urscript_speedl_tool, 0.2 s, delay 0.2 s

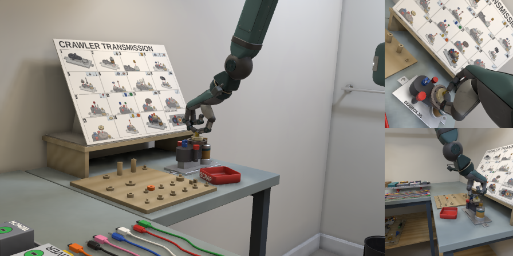R 26 236 1291, 0 100 5, -79 -3 61, 2, tips 18 33 107, 19 58 108, 7 44 67. Base. Camera 336, 1 17 99, 100 -5 0

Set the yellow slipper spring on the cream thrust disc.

speedl(in_tool([0.000, 0.000, 0.000, 0.00, 0.00, 0.00]), a=5)
rq_move(224)
set_thumb([0.000, -0.021, 0.000])
set_index([-0.002, 0.028, 0.000])
set_middle([0.000, 0.000, 0.005])
set_base([0.000, 0.000, 0.00])
